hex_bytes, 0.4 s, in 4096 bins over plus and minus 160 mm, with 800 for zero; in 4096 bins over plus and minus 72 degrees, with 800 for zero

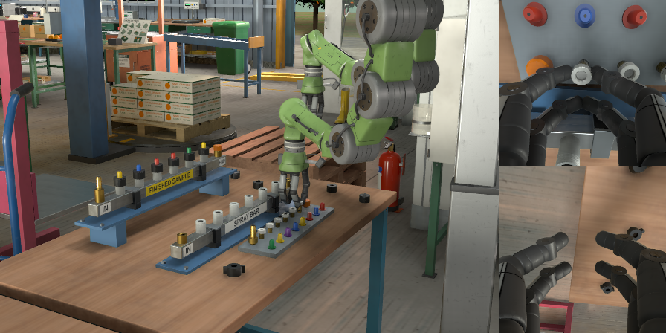R 209 429 2232, 0 100 0, -35 0 -94, 28, tips 18 -22 147, 18 21 147, -18 21 147, -18 -21 147. L 127 591 1855, 0 100 0, -46 0 -89, 16, tips 18 14 146, 18 -17 146, -18 -6 144, -18 6 144. Base. Camera 633, 0 26 97, 100 0 0

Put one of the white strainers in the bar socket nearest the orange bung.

800800800800800800C748008008008008008008008008008008008006E27D15008017FF81CFE6800800800800800800800800800800800800800800800
